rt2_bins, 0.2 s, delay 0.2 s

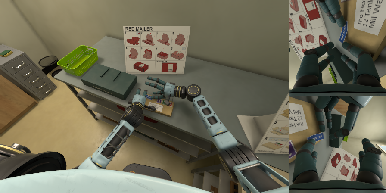R 540 49 887, 19 94 -28, -2 28 96, 112, tips 18 -62 133, 19 66 131, -19 66 131, -19 -66 131. L 516 104 850, 89 3 -46, -46 17 -87, 19, tips 19 18 131, 19 -17 131, -19 -17 131, -19 17 131. Base. Head 10 54. Camera 123 12 1395, 57 11 -81, 18 -98 0

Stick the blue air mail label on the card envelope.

0 130 135 139 128 128 128 0 128 127 127 128 128 128 128 128 128 128 128 128 126 132 131 128 128 128 214 128 127 128 128 128 128 128 128 128 128 128 128 128 128 128 128 128
